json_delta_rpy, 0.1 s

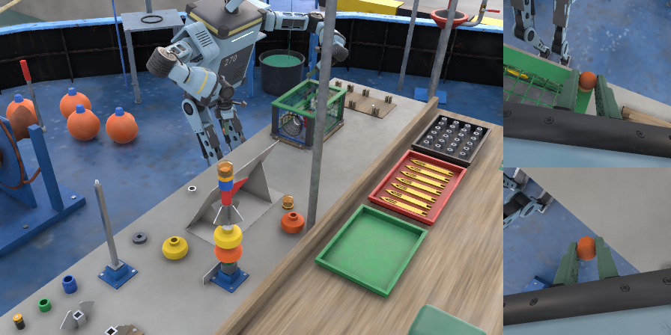R 293 -335 155, -1 1 -100, 82 -57 -1, 23. L 359 303 221, -70 -11 -71, -17 99 0, 23. Base. Camera 1530 -1814 1300, -48 66 -58, 81 59 0

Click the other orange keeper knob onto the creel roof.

{"right": {"grip": 0.00}, "left": {"position": {"x": 0.0, "y": -0.2, "z": -2.7}, "grip": 0.00}}
